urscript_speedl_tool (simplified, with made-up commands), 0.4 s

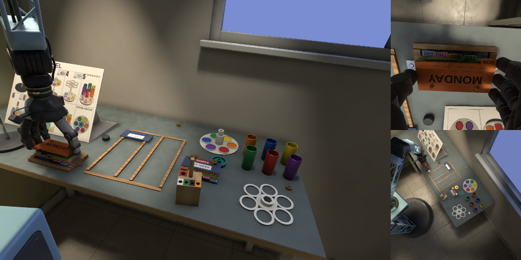R -436 406 567, -1 100 2, -97 -1 26, 126, tips 0 -77 177, 30 73 178, 0 73 178, -30 73 178. Camera 1268, 4 48 88, 100 -9 0

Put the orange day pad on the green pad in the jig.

speedl(in_tool([0.000, 0.001, 0.018, 0.00, 0.00, 0.00]), a=5)
rq_move(69)
set_thumb([0.000, 0.000, 0.000])
set_index([0.000, 0.000, 0.000])
set_middle([0.000, 0.000, 0.000])
set_ring([0.000, 0.000, 0.000])
